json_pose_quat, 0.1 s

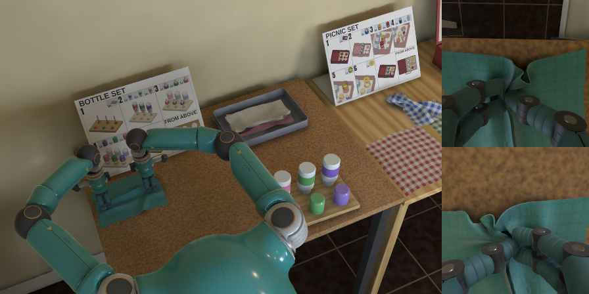R 593 12 25, -1 -1 -100, -100 7 0, 0, tips 0 -6 141, 12 5 143, -12 4 144. L 599 172 25, 0 0 -100, 100 -7 0, 0, tips 0 -1 142, 12 -18 145, -12 -15 145. Base. Camera -559 194 1405, 63 -25 -73, -43 -90 -6
{"right": {"position": [0.593, 0.012, 0.025], "rotation": [0.005, 0.680, -0.733, 0.002], "gripper": 0.000, "thumb": [0.000, -0.006, 0.141], "index": [0.012, 0.005, 0.143], "middle": [-0.012, 0.004, 0.144]}, "left": {"position": [0.599, 0.172, 0.025], "rotation": [0.000, -0.733, -0.680, 0.002], "gripper": 0.000, "thumb": [0.000, -0.001, 0.142], "index": [0.012, -0.018, 0.145], "middle": [-0.012, -0.015, 0.145]}, "base": [0.000, 0.000, 0.000]}

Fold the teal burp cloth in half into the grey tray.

{"right": {"position": [0.591, 0.011, 0.041], "rotation": [0.006, 0.680, -0.733, 0.003], "thumb": [0.000, 0.014, 0.128], "index": [0.012, -0.012, 0.134], "middle": [-0.012, -0.015, 0.134]}, "left": {"position": [0.599, 0.172, 0.042], "rotation": [0.000, -0.733, -0.680, 0.001], "thumb": [0.000, -0.026, 0.124], "index": [0.012, 0.006, 0.135], "middle": [-0.012, 0.006, 0.135]}}
